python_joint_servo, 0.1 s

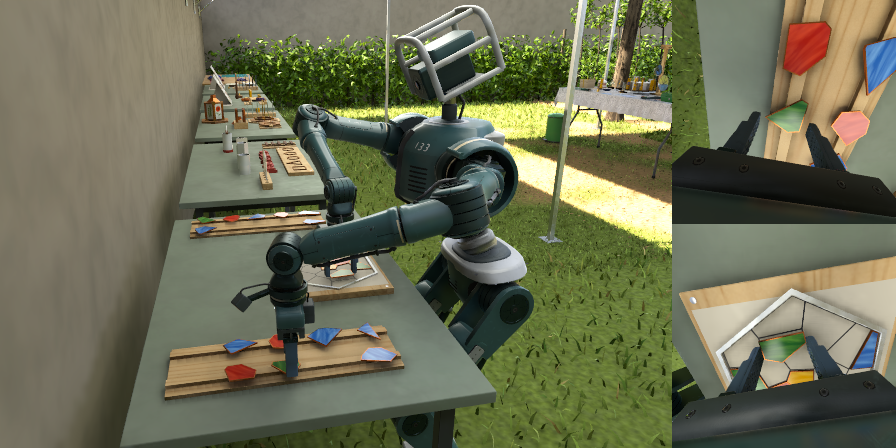R joints 105 1 -113 105 -80 65 5, 326 60 839, -1 0 -100, 100 7 -1, 60. L joints 104 60 -120 80 -80 74 13, 502 424 841, 0 0 -100, -6 -100 0, 64. Torso joints 321. Base. Camera 591 1256 1400, -20 -92 -34, -98 21 -1
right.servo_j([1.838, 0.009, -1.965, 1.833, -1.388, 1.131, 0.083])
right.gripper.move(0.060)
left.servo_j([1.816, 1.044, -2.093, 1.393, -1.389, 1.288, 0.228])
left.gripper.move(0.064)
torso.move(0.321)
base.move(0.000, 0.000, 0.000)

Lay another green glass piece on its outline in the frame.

right.servo_j([1.838, 0.010, -1.967, 1.837, -1.391, 1.129, 0.085])
right.gripper.move(0.050)
left.servo_j([1.809, 1.043, -2.093, 1.391, -1.391, 1.281, 0.227])
